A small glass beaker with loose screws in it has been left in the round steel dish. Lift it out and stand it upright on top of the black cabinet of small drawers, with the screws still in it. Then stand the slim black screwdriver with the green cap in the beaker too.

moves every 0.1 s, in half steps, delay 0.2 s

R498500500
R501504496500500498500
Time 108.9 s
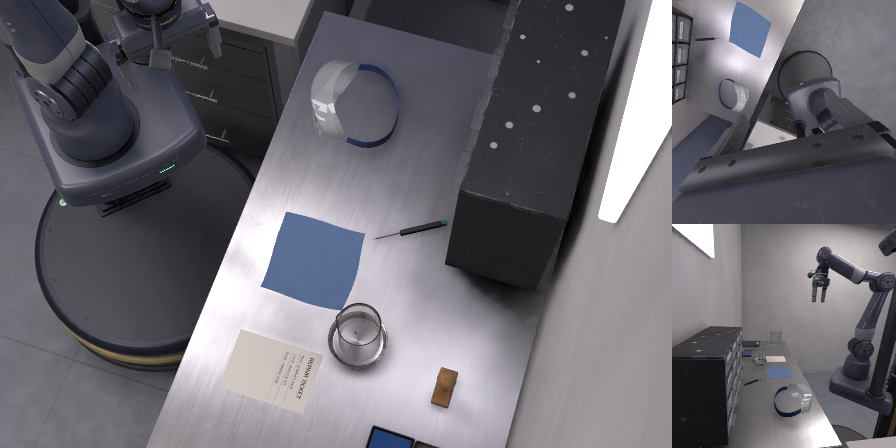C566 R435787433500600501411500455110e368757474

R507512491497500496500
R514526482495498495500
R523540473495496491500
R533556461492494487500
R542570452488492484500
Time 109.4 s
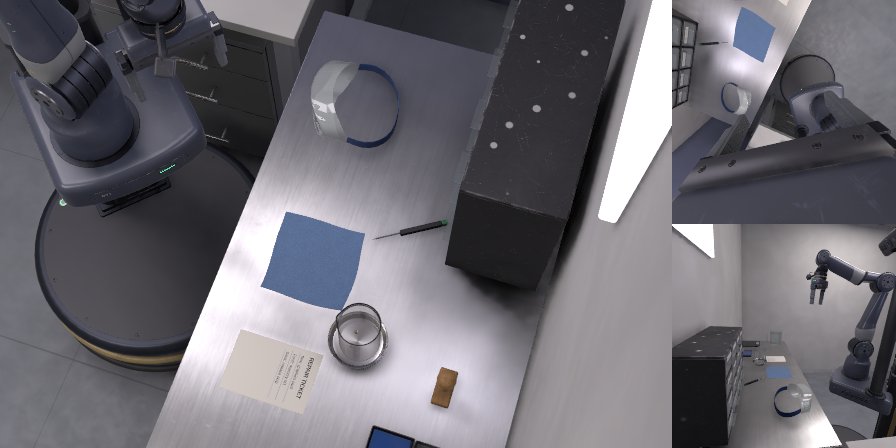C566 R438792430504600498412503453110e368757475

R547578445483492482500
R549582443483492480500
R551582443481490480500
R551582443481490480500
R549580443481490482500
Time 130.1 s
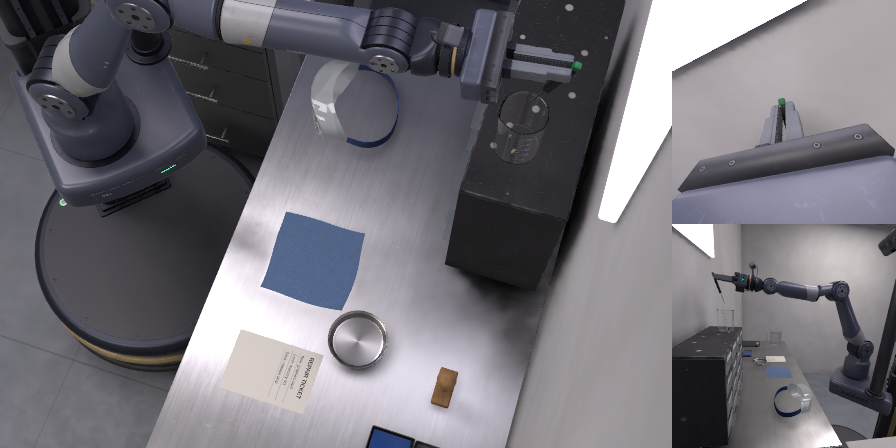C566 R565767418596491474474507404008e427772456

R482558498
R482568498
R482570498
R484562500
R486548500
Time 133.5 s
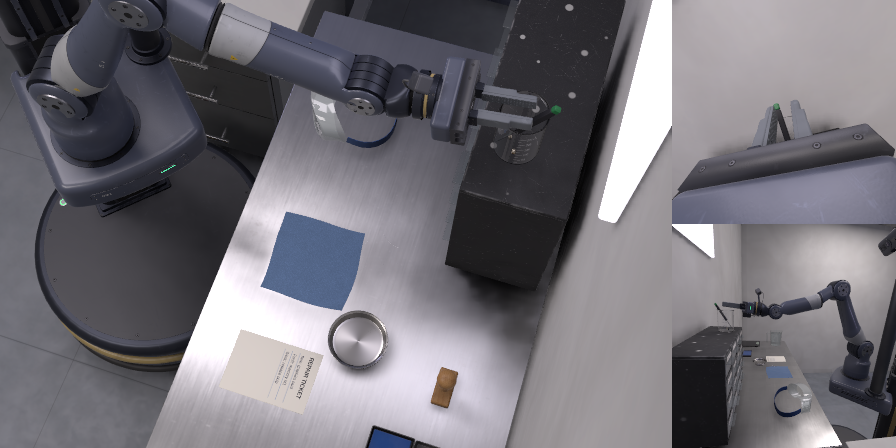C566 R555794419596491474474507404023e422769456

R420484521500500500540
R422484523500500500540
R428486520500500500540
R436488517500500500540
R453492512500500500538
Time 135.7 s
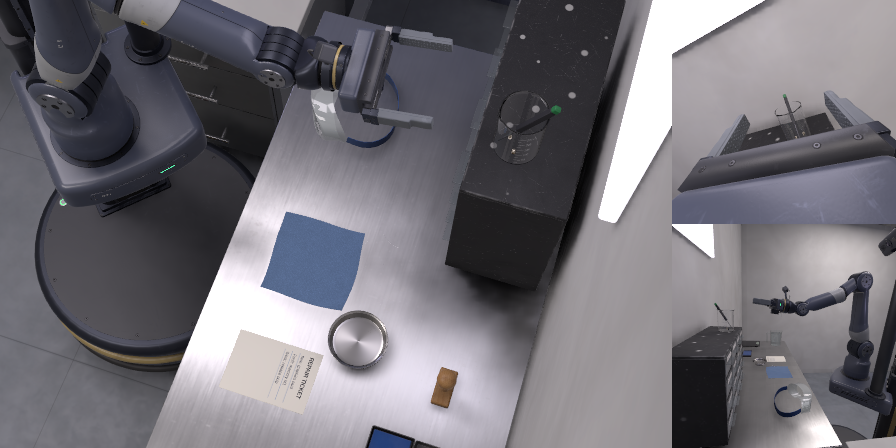C566 R526790427596491474474507404110e397758463

done
